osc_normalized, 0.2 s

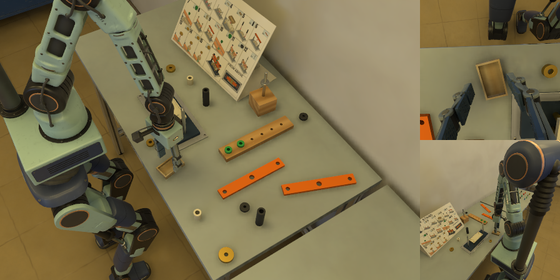R 260 -175 60, -1 0 -100, -22 97 0, 62. Base. Camera 3 -873 1168, 29 51 -81, 86 -51 -1

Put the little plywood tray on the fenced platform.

[0.018, 0.025, -0.017, -0.002, 0.001, -0.004, 0.10, 0.000, 0.000, 0.000]
